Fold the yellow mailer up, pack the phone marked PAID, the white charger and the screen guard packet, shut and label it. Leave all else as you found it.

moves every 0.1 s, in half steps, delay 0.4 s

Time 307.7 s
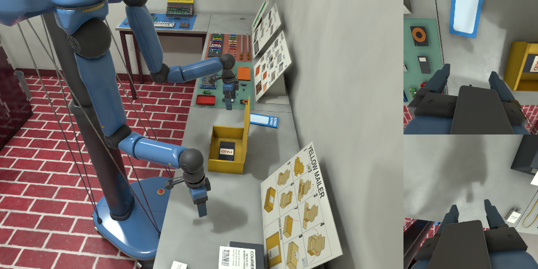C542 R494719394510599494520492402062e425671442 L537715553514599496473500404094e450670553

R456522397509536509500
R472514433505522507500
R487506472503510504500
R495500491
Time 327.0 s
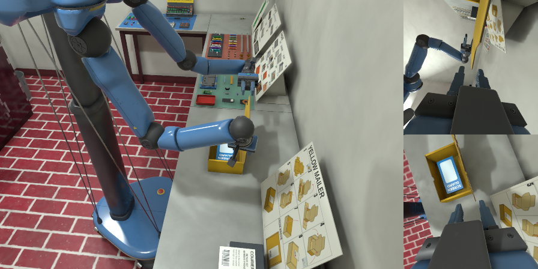C542 R538690443515587548596500470040e456664436 L550676519488500401599500488030e481657562

R510530516500500504500 L504500469500500504500
R512542521500500504500 L507500459
R508540520 L502498463
R506534520 L497498470
R504532520 L493500472
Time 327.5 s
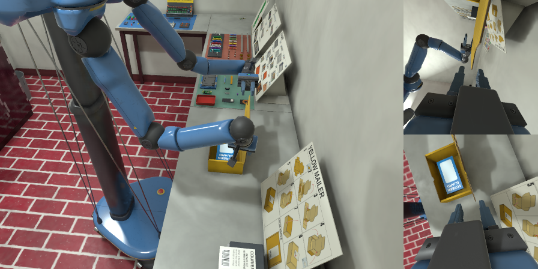C542 R538691444513587548596501471040e457663436 L550676517488499401599501488030e481657561

R502526514501500498460 L496500480500500500470
hold
L499498497
hold
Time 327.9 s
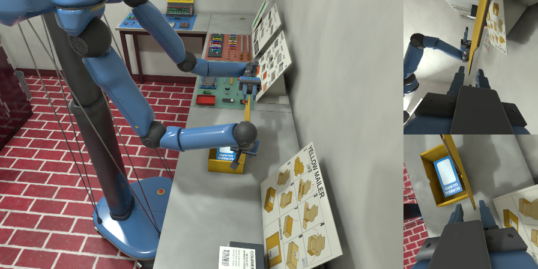C542 R540700449512587548596503471040e456664438 L551676509488500401599502488030e480658558

hold
hold
hold
hold
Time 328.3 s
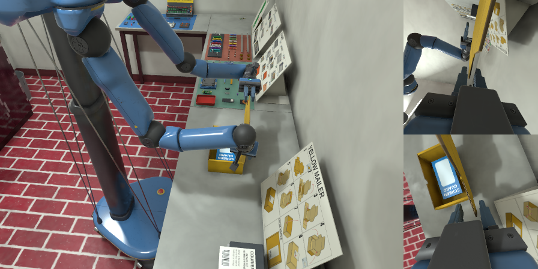C542 R540702450513587548596502471035e456664438 L551675508488500401599502488005e480658558

L495500502498500486500
L485502504495500460500
L474506503490500433500
L467512504488500410500
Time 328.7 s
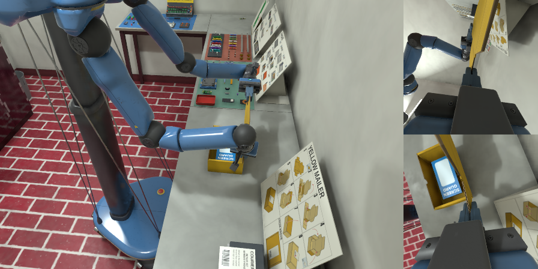C542 R540702450513587548596502471006e456664438 L550675508487499401599502487002e480658558

L466522506486498396500
L469528505486498391500
L476534504486500391500
L484540501488500392500
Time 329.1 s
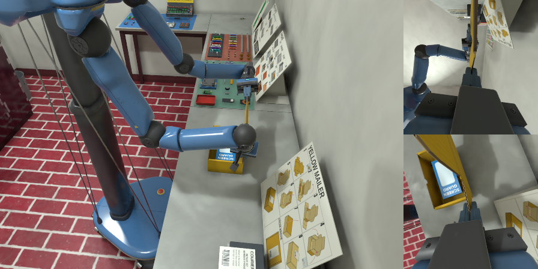C542 R540703450513587548596502471006e456664438 L546676508487499401593466488002e475661557

L491540500487498394500
L498540499487498398500
L507540499487498398500
L514536498488498401500
